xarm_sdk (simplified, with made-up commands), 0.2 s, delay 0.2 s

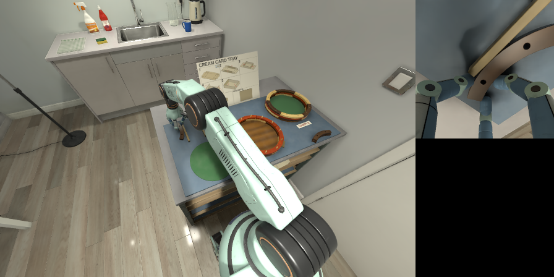R 664 124 27, 0 0 -100, -23 97 0, 30, tips 0 -24 147, 17 12 145, -20 13 146. Base. Head -22 53. Camera 38 182 696, 56 -23 -80, -37 -93 0
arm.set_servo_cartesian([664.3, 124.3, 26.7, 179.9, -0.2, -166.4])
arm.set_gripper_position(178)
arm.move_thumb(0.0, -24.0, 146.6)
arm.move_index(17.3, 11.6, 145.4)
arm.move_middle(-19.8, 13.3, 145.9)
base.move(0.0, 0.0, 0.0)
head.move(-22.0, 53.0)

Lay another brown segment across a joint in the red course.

arm.set_servo_cartesian([664.4, 138.2, 27.9, 179.8, -0.2, -166.5])
arm.set_gripper_position(88)
arm.move_thumb(0.0, -20.0, 145.5)
arm.move_index(16.8, 10.1, 144.9)
arm.move_middle(-17.5, 9.8, 144.7)
